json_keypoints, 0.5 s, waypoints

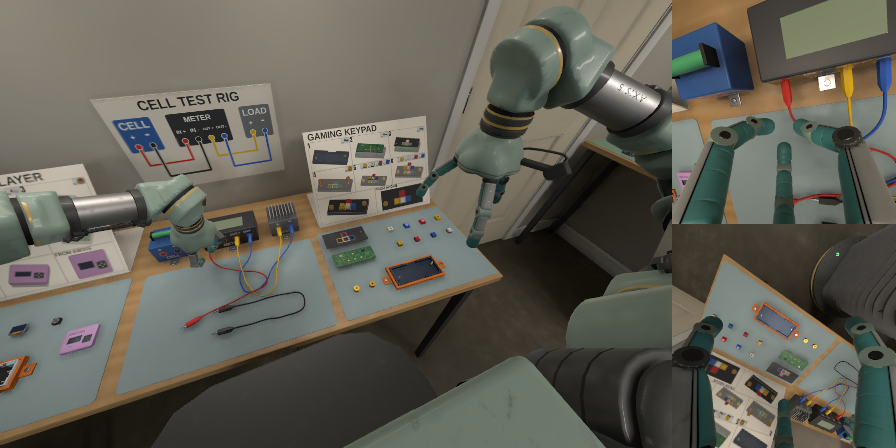R 335 -382 284, 0 0 -100, 0 100 0, 142, tips 0 -82 147, 71 41 147, -71 41 147. L 614 148 70, 29 16 -94, 26 -96 -8, 26, tips 0 21 146, 18 -10 146, -18 -10 147. Base. Camera 101 -32 590, 65 -26 -71, -37 -93 0
{"right": {"points": [335.2, -381.9, 404.3, 335.0, -462.6, 284.1, 334.9, -300.5, 284.5], "thumb": [0.0, -81.8, 146.7], "index": [70.7, 40.8, 146.7], "middle": [-70.7, 40.8, 146.7]}, "left": {"points": [579.2, 129.2, 182.9, 619.4, 126.4, 67.7, 607.7, 170.3, 71.5], "thumb": [0.0, 20.7, 146.2], "index": [18.3, -10.4, 146.3], "middle": [-18.0, -10.1, 146.8]}, "base": [0.0, 0.0, 0.000]}

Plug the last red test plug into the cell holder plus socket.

{"right": {"points": [335.5, -381.6, 404.3, 335.2, -462.3, 284.1, 335.1, -300.2, 284.5]}, "left": {"points": [503.7, 148.2, 198.5, 539.7, 153.3, 81.8, 498.7, 174.2, 79.2], "thumb": [0.0, 20.5, 146.2], "index": [18.5, -10.4, 146.3], "middle": [-18.3, -10.0, 146.7]}}
